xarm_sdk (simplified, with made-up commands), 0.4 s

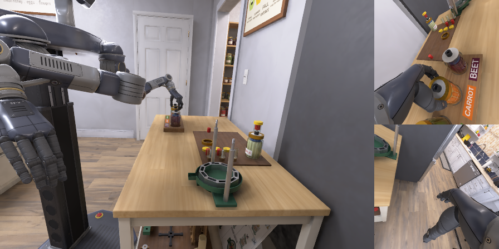R 321 -398 209, 0 0 -100, 96 -29 0, 96, tips 15 -12 123, 21 106 124, 4 106 125, -13 107 122, -28 104 102. L 298 662 142, 0 0 -100, -89 46 0, 64, tips 15 -7 124, 24 -85 125, 6 -86 125, -10 -42 56, -22 -42 51. Base. Camera 661 -646 406, -19 94 -28, 98 21 5
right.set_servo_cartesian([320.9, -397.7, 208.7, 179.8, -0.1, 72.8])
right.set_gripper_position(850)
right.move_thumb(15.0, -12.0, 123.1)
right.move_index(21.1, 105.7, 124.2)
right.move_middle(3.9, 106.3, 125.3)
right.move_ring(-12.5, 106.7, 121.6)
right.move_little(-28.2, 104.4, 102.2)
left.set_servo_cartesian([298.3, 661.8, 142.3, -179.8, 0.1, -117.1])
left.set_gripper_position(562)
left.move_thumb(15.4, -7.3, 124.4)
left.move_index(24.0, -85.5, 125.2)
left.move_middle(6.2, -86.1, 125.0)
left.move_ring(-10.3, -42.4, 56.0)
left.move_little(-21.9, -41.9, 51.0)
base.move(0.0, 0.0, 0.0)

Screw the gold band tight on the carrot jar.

right.set_servo_cartesian([320.8, -397.5, 208.9, 179.8, -0.1, 72.8])
right.move_thumb(14.9, -12.0, 123.1)
left.set_servo_cartesian([298.4, 660.8, 140.7, -179.8, 0.0, -117.3])
left.set_gripper_position(564)
left.move_thumb(15.3, -5.6, 124.4)
left.move_index(24.2, -87.0, 125.2)
left.move_middle(6.1, -87.8, 125.0)
left.move_ring(-10.2, -42.1, 56.1)
left.move_little(-21.3, -41.1, 51.5)
base.move(0.0, -0.2, 0.0)
